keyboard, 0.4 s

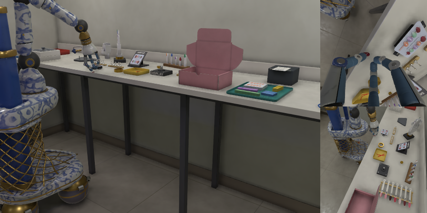R -397 322 1818, 18 95 25, 55 -30 78, 14, tips 0 -28 147, 8 4 147, -7 4 147. Base. Camera 1153, 0 30 95, 100 1 0

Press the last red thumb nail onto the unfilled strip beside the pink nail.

> d6 f1 w9 i1 l1 x1
